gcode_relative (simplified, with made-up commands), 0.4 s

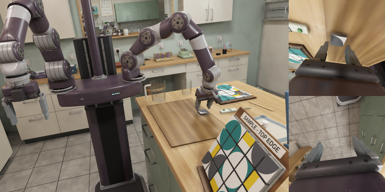R 424 -243 232, 0 0 -100, 0 100 0, 94. L 220 515 46, -40 3 -91, -8 -100 0, 54. Base. Camera 1134 22 515, -92 18 -35, 23 97 -9

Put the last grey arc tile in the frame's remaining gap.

T2 G91 G1 X0.6 Y0.0 Z-6.9 A-0.2 B0.4 C0.0 S54.1
